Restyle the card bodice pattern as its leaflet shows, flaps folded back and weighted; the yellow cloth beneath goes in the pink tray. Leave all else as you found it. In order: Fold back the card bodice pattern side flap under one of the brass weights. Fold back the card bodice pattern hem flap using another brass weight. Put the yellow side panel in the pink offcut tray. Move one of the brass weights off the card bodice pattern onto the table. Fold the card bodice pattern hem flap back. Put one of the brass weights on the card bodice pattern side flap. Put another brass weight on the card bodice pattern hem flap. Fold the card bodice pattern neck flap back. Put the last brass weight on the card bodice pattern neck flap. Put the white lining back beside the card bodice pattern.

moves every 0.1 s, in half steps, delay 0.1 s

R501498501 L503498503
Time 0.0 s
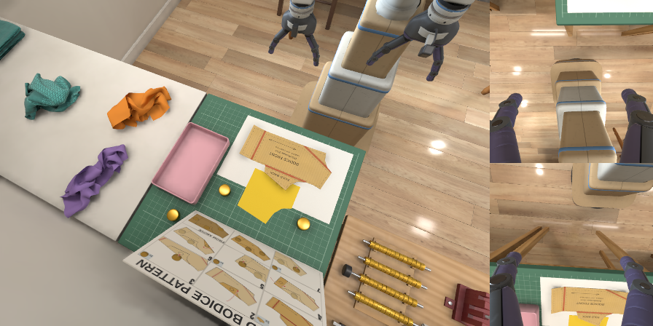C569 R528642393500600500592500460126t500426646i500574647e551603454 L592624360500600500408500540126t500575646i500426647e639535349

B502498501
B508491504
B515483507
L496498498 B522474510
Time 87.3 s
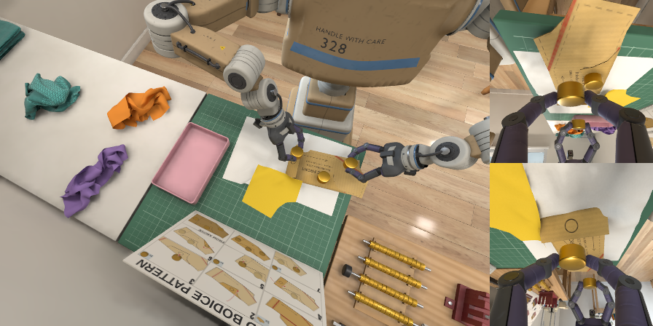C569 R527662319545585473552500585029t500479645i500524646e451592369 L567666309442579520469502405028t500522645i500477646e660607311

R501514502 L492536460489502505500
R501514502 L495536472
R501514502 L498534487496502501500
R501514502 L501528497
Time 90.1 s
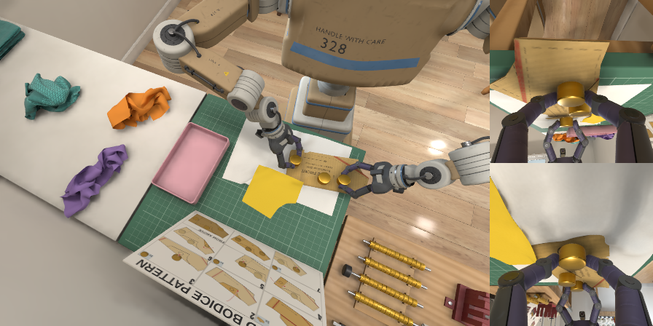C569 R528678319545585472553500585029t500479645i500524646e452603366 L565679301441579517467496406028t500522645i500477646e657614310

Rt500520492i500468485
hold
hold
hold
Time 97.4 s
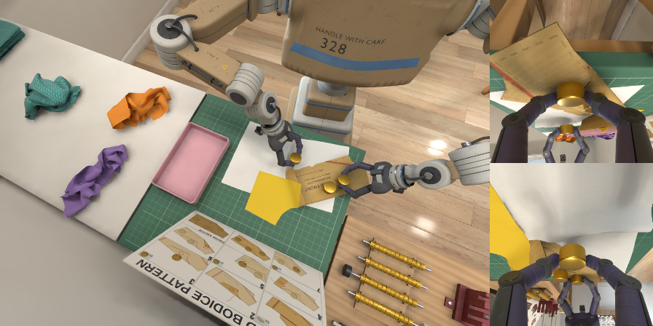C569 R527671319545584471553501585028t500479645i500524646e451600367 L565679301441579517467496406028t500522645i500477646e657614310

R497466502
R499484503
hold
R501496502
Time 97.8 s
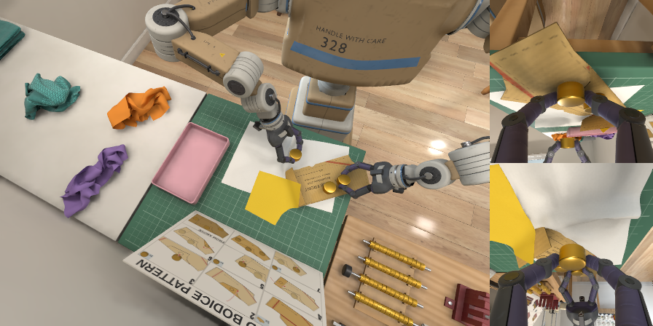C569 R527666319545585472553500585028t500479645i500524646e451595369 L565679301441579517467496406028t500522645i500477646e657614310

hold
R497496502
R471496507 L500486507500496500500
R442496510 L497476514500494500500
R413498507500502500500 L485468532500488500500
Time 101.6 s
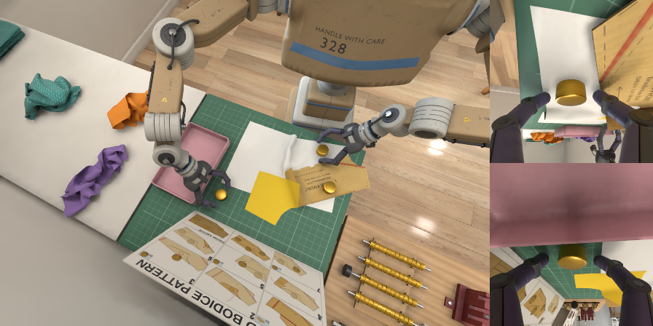C569 R467679292543585469558500581063t500460646i500539647e451602367 L551680328439579502497500400058t500538646i500463646e646620310

Lt500502500
hold
hold
R504494502500502500500 L504496502t500502501
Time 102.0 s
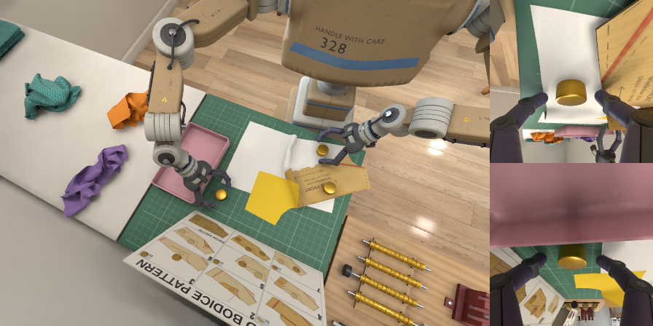C569 R467679292543585469558500581065t500459646i500541647e451602367 L551680328439579502497500400061t500539646i500461646e646620310

R502480506501506502500 L506484501
R498466508501514502500 L507468500
R498456508503524501500 L512450497500498500500t500499500
R502456506504532502500 L515444487500496500500
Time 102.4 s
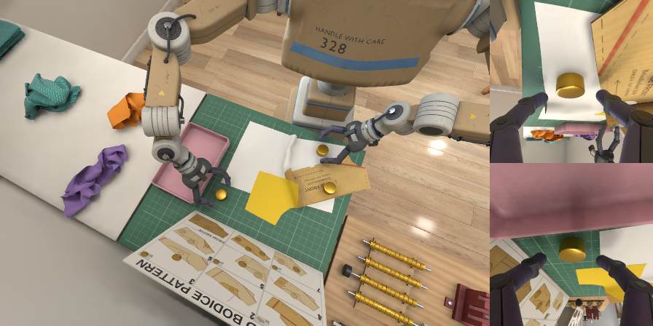C569 R466674293540585466566499575065t500459646i500541647e448599371 L552674327439579501498500400063t500541647i500461646e647616309

R516460502504536502500 L514454459500496500500
R529468497504538502500 L510472433500496500500
R539482493504538502500 L509486417500496500500
R544490490504538502500 L510492414500496500500
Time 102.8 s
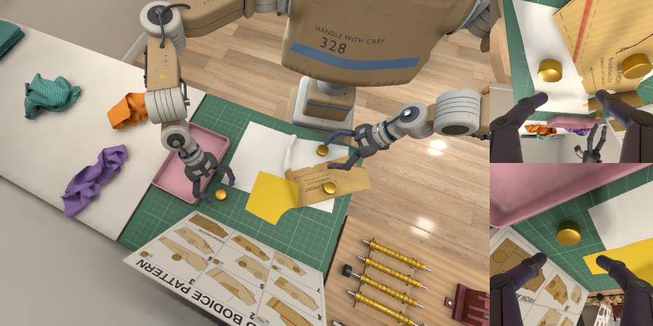C569 R471668292528587459584499555065t500459646i500541647e446597375 L554668315439579500501500400062t500540646i500461646e651611309

R545494489504536502500 L510498418500496500500
R545494489503536501500 L511502423498496501500
R545494489504536502500 L512504439498496501500
R545494489504538502500 L510504457
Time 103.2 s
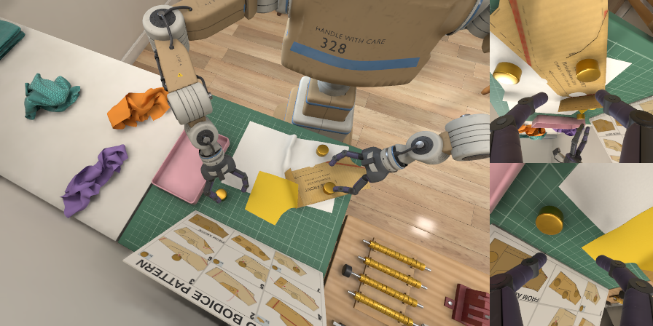C569 R478668289517588456594499534065t500459646i500541647e448597372 L556668300438579499503500400062t500540646i500461646e652611309

R545496489506538501500 L507502481
R544498490506538501500
R544500490504536502500 L501498502500498500500
R545504489504536502500e560494450
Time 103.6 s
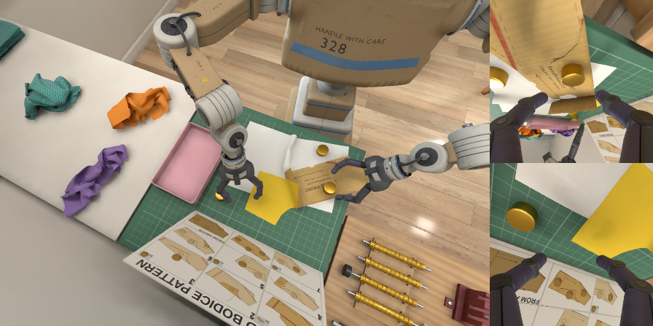C569 R487668286504590456600499507065t500459646i500541647e455596364 L557669296439579498503500400062t500540646i500461646e653611309

R552512487506538501500e572498447
R556518487507536500500e583504444 Le499494498
R552522487507530500500
R541520489507524500500
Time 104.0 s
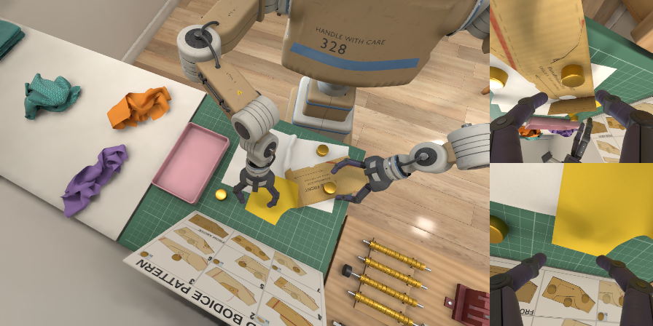C569 R498672283492592462598500479065t500459646i500541647e473596351 L557669296438579498504500400062t500540646i500461646e653610309

R525514498504514499500
R511504502
hold
hold
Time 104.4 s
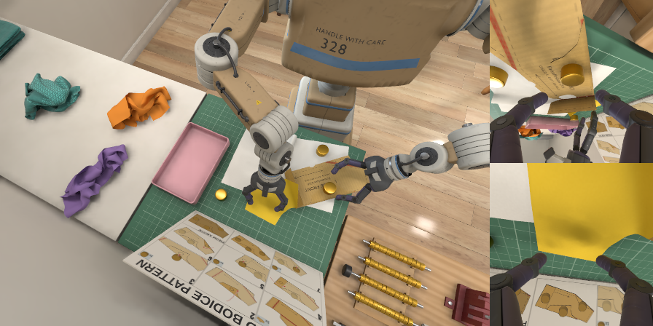C569 R502674282490593464596500473065t500459646i500541647e478597349 L557669296439579498504500400062t500540646i500461646e653610309

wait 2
R497498502
hold
R497498502
hold
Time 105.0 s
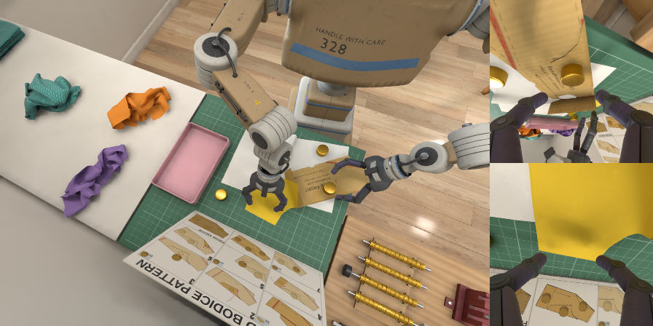C569 R501674282490593464596500473065t500459646i500541647e477597349 L557669296439579498504500400062t500540646i500461646e653610309

hold
hold
R504514502
R507530503
R507530503
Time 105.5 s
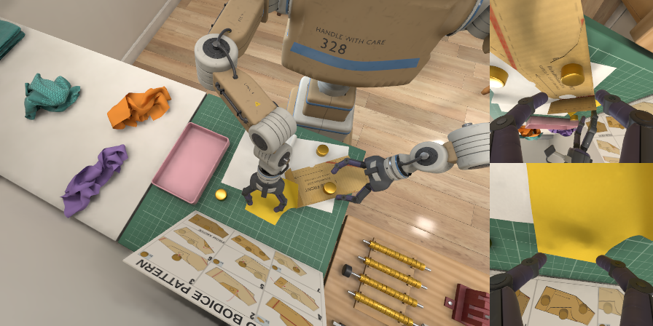C569 R501676282490593464596500473065t500459646i500541647e478598349 L557669296439579498504500400062t500540646i500461646e653610309

R502520503
hold
R501502504
Ri500499500
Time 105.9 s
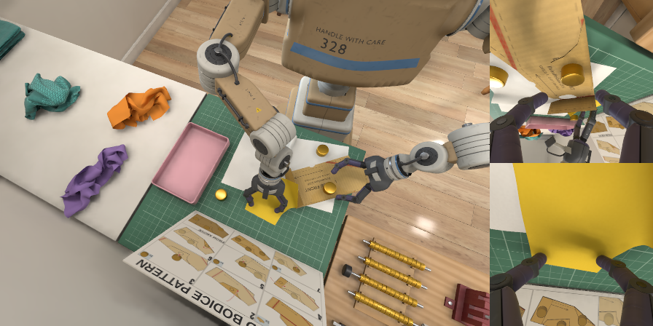C569 R502680282490593464596500473065t500459646i500540646e478601348 L557669296439579498504500400062t500540646i500461646e653610309

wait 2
Rt500505500i500495500
hold
Rt500505500
Rt500505500i500495500
Rt500505500i500495500
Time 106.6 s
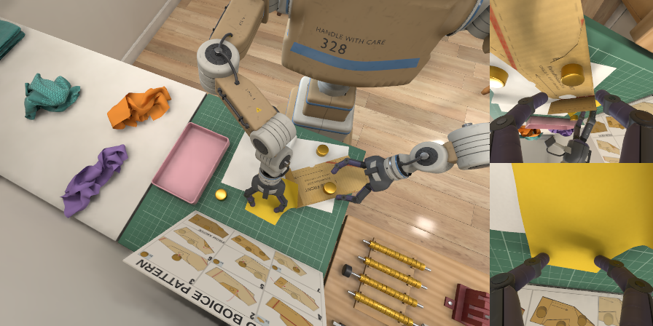C569 R502680282490593464596500473058t500463646i500538646e478601348 L557669296438579498504500400062t500540646i500461646e653610309

Rt500505500
Rt500505500i500495500
Rt500505500i500495500
Rt500505500i500495500
Rt500506500i500495500
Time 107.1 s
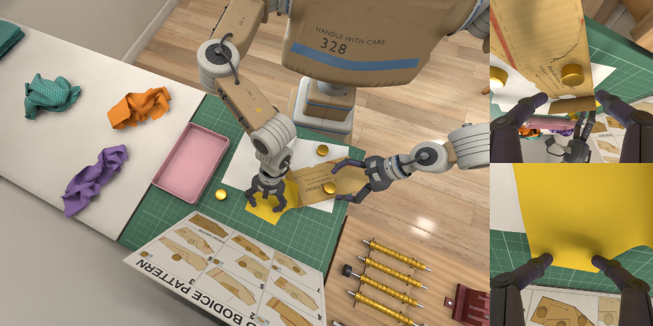C569 R502680282490593464596500473048t500469646i500533646e478601348 L557669296439579498504500400062t500540646i500461646e653610309

Rt500506500i500495500
Rt500506500i500495500
Rt500506500i500495500
Rt500506499i500495500
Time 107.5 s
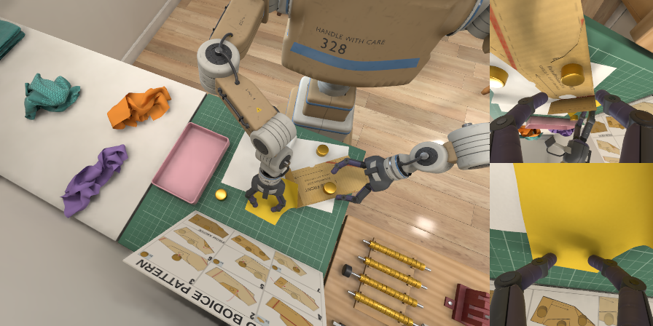C569 R502680282490593464596500473038t500474647i500528646e478601348 L557669296439579498504500400062t500540646i500461646e653610309

Rt500506499i500495500
Rt500506499i500495500
Rt500505500
Rt500504500i500495500
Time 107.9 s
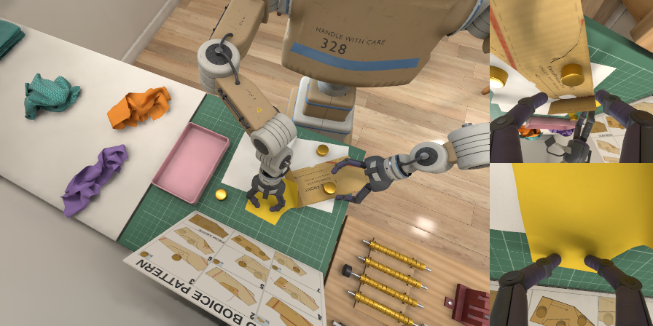C569 R502680282490593464596500473027t500480646i500524646e478601348 L557669296438579498504500400062t500540646i500461646e653610309

Rt500504500
Rt500504500i500495500
Rt500504500i500496500
Rt500504500i500496500
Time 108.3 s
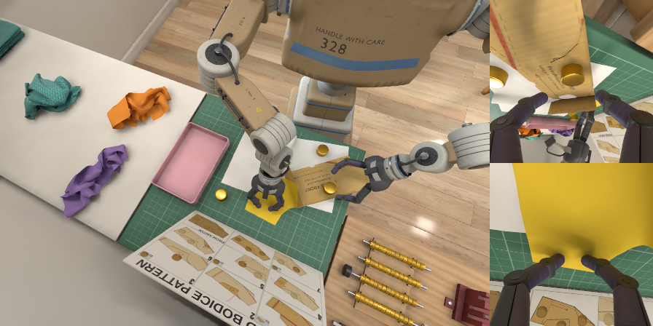C569 R502680282490593464596500473020t500484646i500520646e478601348 L557669296439579498504500400062t500540646i500461646e653610309

Rt500505500i500495500
hold
Rt500505500i500495500
Rt500505500i500495500
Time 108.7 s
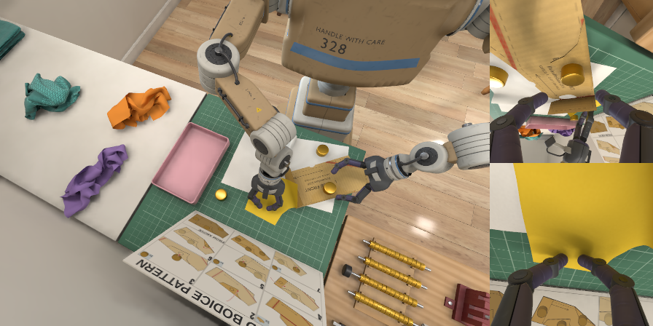C569 R502680282490593464596500473010t500488646i500515646e478601348 L557669296439579498504500400062t500540646i500461646e653610309

Rt500505500i500495500
Rt500505500i500495500
Ri500495500
Ri500495500
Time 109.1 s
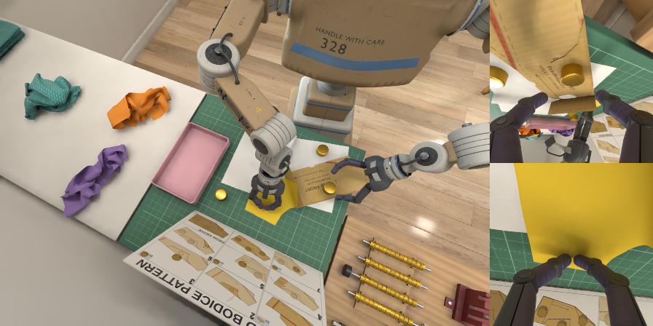C569 R502680282490593464596500473001t500493646i500510647e478601348 L557669296439579498504500400062t500540646i500461646e653610309

Ri500498499
Rt500510496i500487494
Rt500518491i500476487
Rt500522487i500470481
hold
Ri500471482
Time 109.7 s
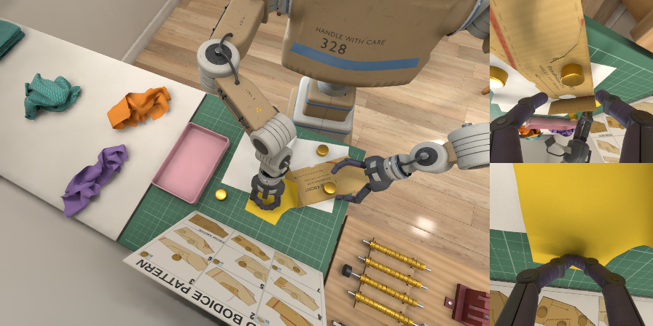C569 R502680282490593464596500473000t500496645i500506646e478601348 L557669296439579498504500400062t500540646i500461646e653610309

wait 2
R501482504t500517490i500475485
R499464506t500510494i500484491
R493446514t500503498i500494497e493464507 Le497498499
R489436527t500500499i500499499e485448513
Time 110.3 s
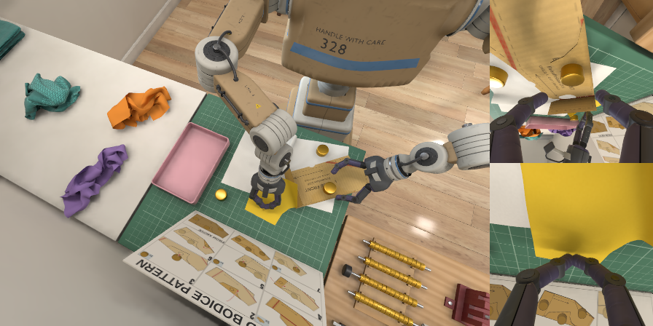C569 R501674283490593464596500473000t500495645i500507646e477597349 L557669296439579498504500400062t500540646i500461646e653610309

R483430540e478432522
R480428545502500499500e476430528
R477428549e476432533
R479428548504500499500e481430537
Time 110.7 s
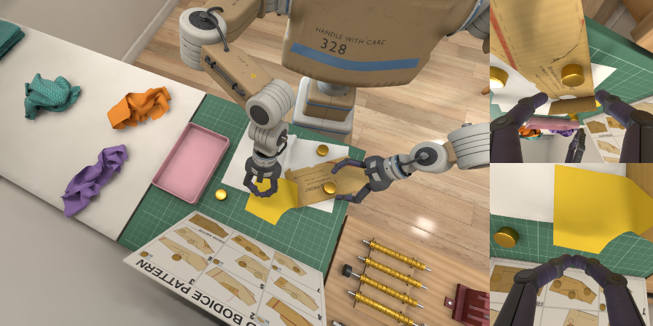C569 R498660291490593464596500473000t500494645i500508646e471583356 L557669296438579498504500400062t500540646i500461646e653610309

R483438543e489436534
R486448536e492448532
R491468523e498470518
hold
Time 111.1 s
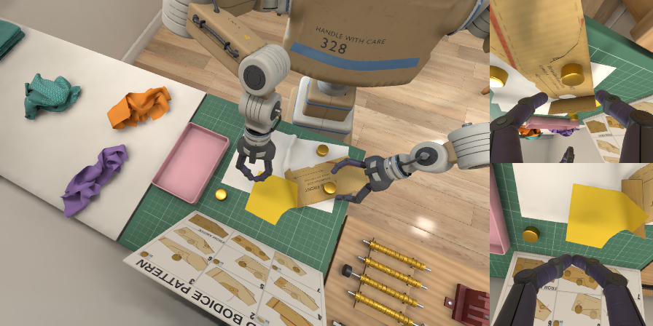C569 R495650298490593465596500473000t500494645i500508646e468573361 L557669296439579498504500400062t500540646i500461646e653610309

hold
hold
R502504496
R506512491t500492501i500507501
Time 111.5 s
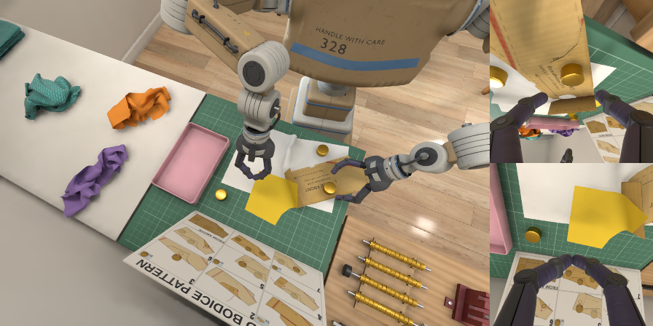C569 R495650298490593466596500473000t500494645i500508646e468572362 L557669296439579498504500400062t500540646i500461646e653610309

R509520484t500477502i500523502
R511524481t500468501i500532501
R512528478t500472500i500528500
R514528478497500499500i500516499
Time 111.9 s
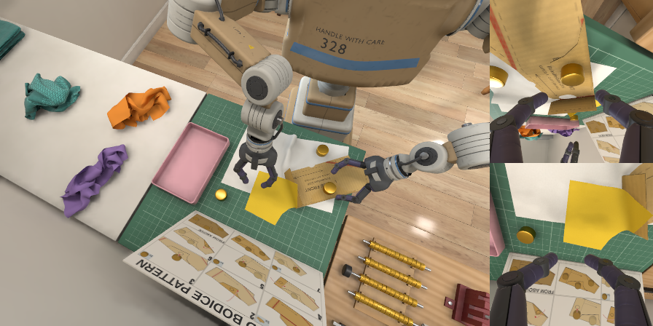C569 R496655294490593466596500473045t500468647i500530648e471575359 L557669296439579498504500400062t500540646i500461646e653610309

R513528479t500494499
R512528478
R512528478498500501500
R512530478t500501500
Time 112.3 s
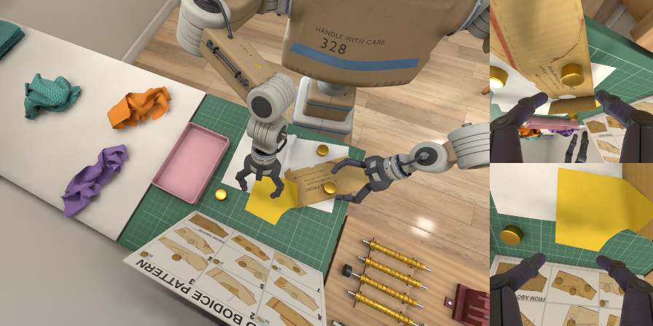C569 R499662288490593465596500473066t500458646i500541647e475580354 L557669296439579498504500400062t500540646i500461646e653610309

R513528479i500499500
R511528481
R510528483497500499500
R508526487
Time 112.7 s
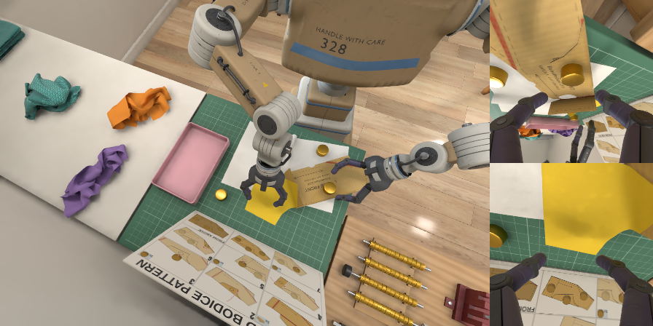C569 R501669284490593465596500473065t500459646i500540647e480585350 L557669296439579498504500400062t500540646i500461646e653610309

R506524494
R502520496
R502518499
R501514502
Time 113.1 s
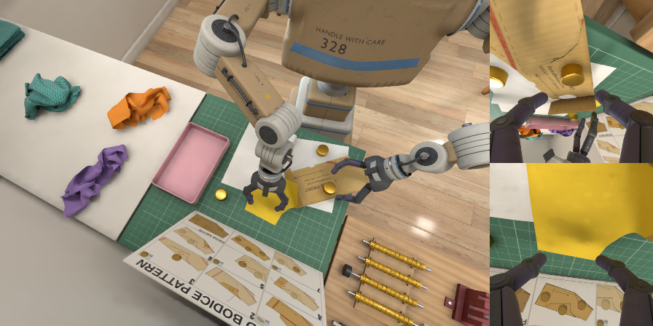C569 R502674282490593464596500473065t500459646i500540647e481589349 L557669296439579498504500400062t500540646i500461646e653610309

R499512503
R499510503
R499506503
hold
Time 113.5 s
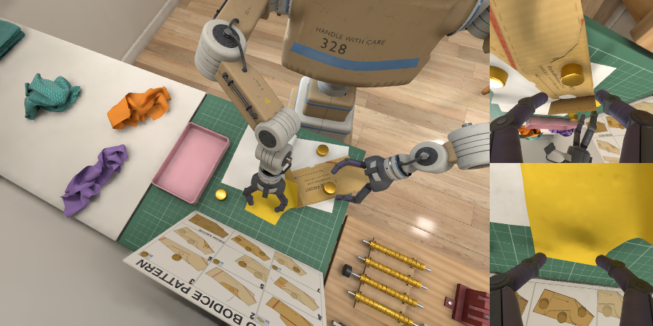C569 R502676282490593464596500473065t500459646i500540647e481590349 L557669296439579498504500400062t500540646i500461646e653610309

hold
hold
R499506503
R499514503
R501514502
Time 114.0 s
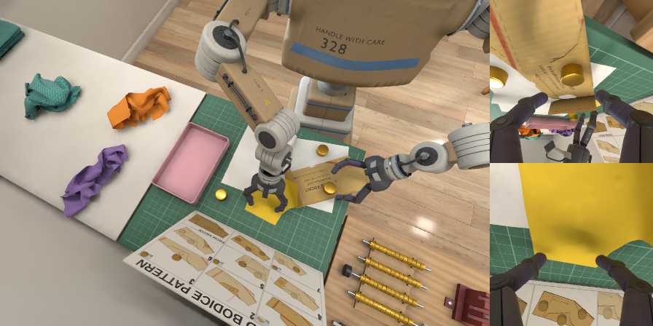C569 R502678282490593464596500473065t500459646i500540647e481591349 L557669296439579498504500400062t500540646i500461646e653610309

R501510502
R499504503
hold
hold
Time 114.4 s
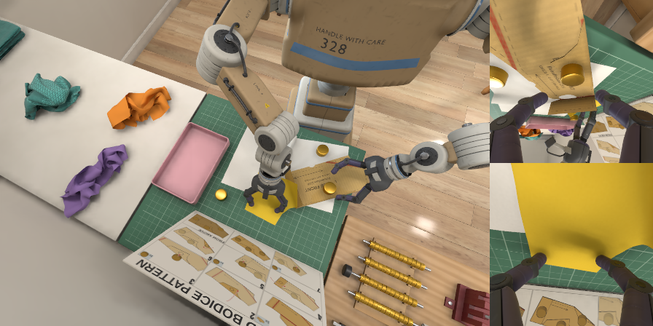C569 R502680282490593464596500473065t500459646i500540647e481593348 L557669296438579498504500400062t500540646i500461646e653610309

hold
Rt500505500i500495500
hold
Rt500505500
Rt500505500i500495500
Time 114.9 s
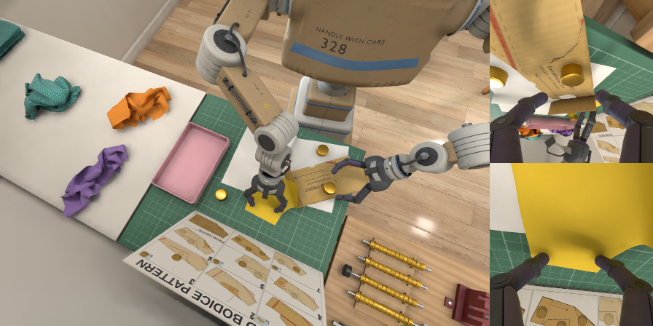C569 R502680282490593464596500473058t500464646i500538647e481593348 L557669296438579498504500400062t500540646i500461646e653610309

Rt500505500i500495500
Rt500505500i500495500
Rt500505500i500495500
Rt500505500i500495500
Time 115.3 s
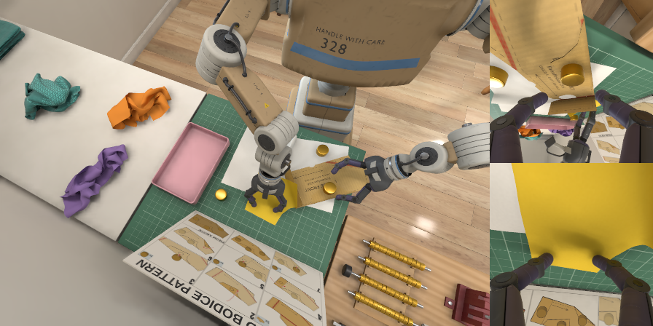C569 R502680282490593464596500473050t500469646i500535647e481593348 L557669296438579498504500400062t500540646i500461646e653610309

Rt500505500i500495500
Rt500505500i500494500
Rt500505500
Rt500505500i500494500
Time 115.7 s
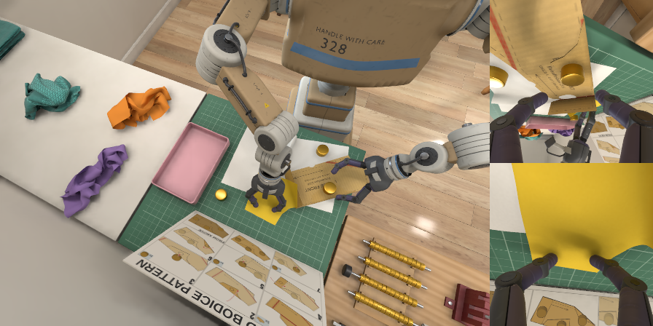C569 R502680282490593464596500473039t500475646i500531647e481593348 L557669296438579498504500400062t500540646i500461646e653610309

Rt500505500i500494500
Rt500505500i500494500
Rt500505500i500494500
Rt500505500i500494500
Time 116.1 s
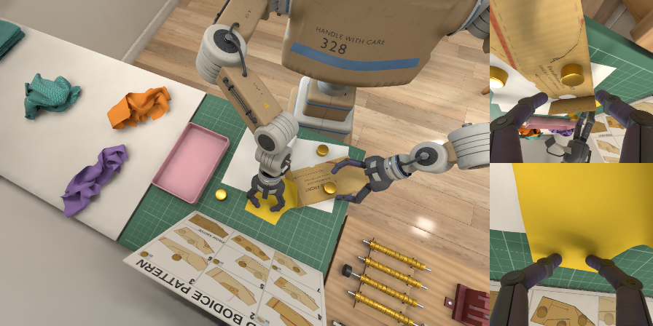C569 R502680282490593464596500473028t500481646i500525647e481593348 L557669296439579498504500400062t500540646i500461646e653610309

Rt500505500i500494500
Rt500505500i500494500
Rt500505500i500494500
Rt500505500i500494500
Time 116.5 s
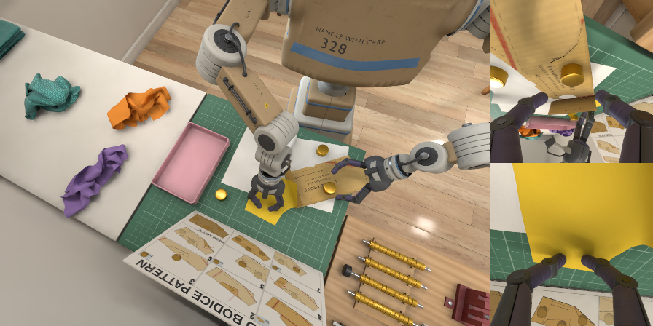C569 R502680282490593464596500473016t500487646i500519647e481593348 L557669296439579498504500400062t500540646i500461646e653610309

Rt500506500i500494500
Rt500506500i500494500
Rt500506500i500494500
Ri500494500
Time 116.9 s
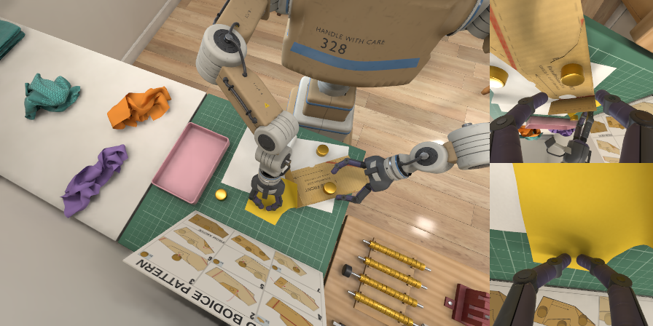C569 R502680282490593464596500473005t500492646i500514647e481593348 L557669296439579498504500400062t500540646i500461646e653610309

Ri500494500
Ri500494500
Rt500504498i500493497
Rt500512494i500481491
Rt500519489i500472483
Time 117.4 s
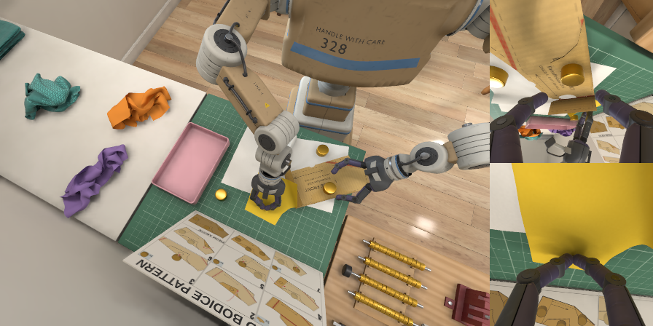C569 R502680282490593464596500473000t500496646i500508647e481593348 L557669296438579498504500400062t500540646i500461646e653610309

Rt500521488i500469481
Rt500520488i500470481
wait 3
R502496503500498500500t500514492i500476486
R501494504500494500500t500489501i500502498
R499494503t500466503i500534502
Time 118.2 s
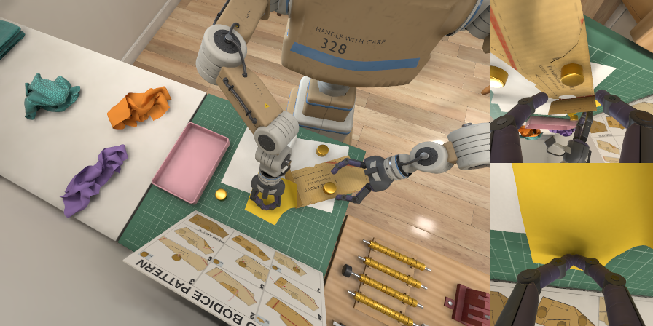C569 R502680282490593464597500474000t500496645i500507646e480592348 L557669296439579498504500400062t500540646i500461646e653610309

Rt500454501i500540502
Rt500463500i500542501
Rt500473497
R499496503500496500500t500490498i500513498
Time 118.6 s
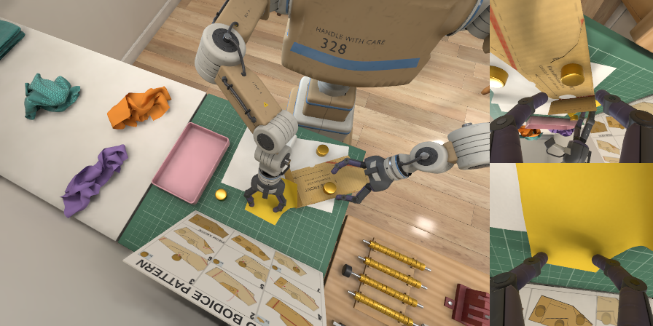C569 R502679282491593464597500476069t500455648i500541648e480592349 L557669296439579498504500400062t500540646i500461646e653610309

R499494503501492502500t500497499i500505499
R499492503503492501500
R499492503502492499500
R499494503502492499500
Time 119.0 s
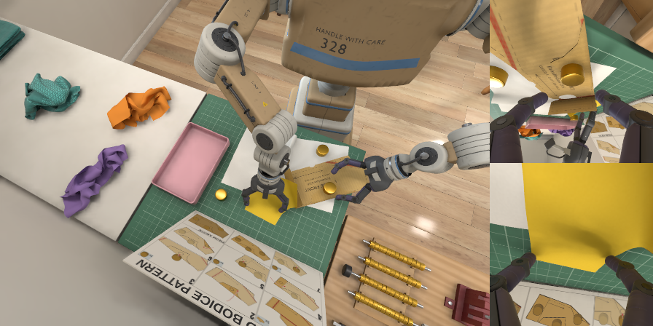C569 R502679282492593465598500480091t500446646i500553647e480592349 L557669296439579498504500400062t500540646i500461646e653610309

R499494503500492500500
R501494502500492500500e504494499
R501494502502490499500
R502492499502490499500
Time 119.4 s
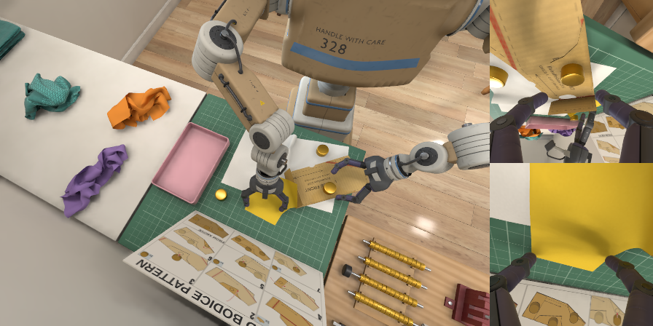C569 R502678282495593465599500486091t500446646i500553647e479590349 L557669296439579498504500400062t500540646i500461646e653610309

R502494499500492500500
R502496499500492500500
R503496501502492499500
R501496502502494499500
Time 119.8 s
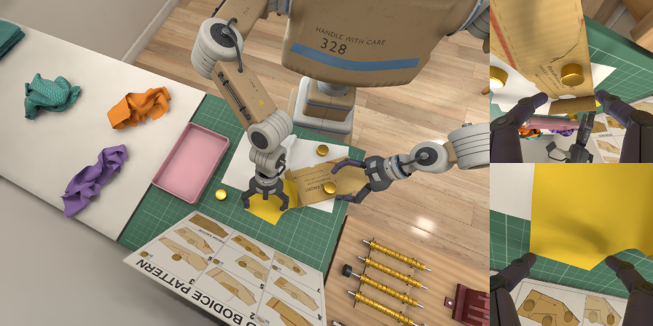C569 R502678281497594465600500493091t500446646i500553647e479590349 L557669296439579498504500400062t500540646i500461646e653610309

R501498502500496500500
hold
R501500502
hold
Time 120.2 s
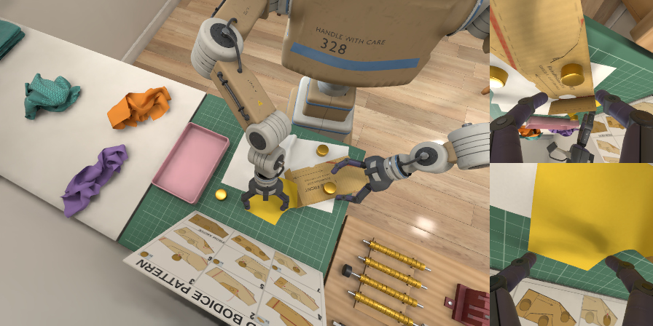C569 R503678281498594466600500495091t500446646i500553647e479590349 L557669296439579498504500400062t500540646i500461646e653610309

R499500503
R499500503
R499500503
R499500503
